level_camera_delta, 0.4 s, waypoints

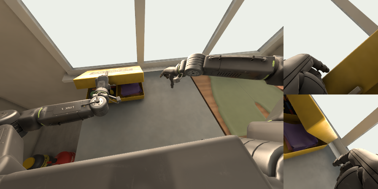R 145 423 376, 0 100 0, -57 0 82, 61, tips 12 -11 103, 13 89 104, 5 37 62, -8 34 55, -18 33 50. L -196 416 377, -10 68 73, 10 73 -67, 59, tips 12 10 103, 13 -87 104, 6 -36 62, -8 -34 55, -18 -33 50. Base. Head -9 56. Camera 596, 0 83 55, 100 0 0

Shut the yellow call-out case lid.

R501500500t500500501i500500500m500500499r500500500l500500500 L505560465523499504501t500500500i500499500m500500500r500500500l500500500 B500500500
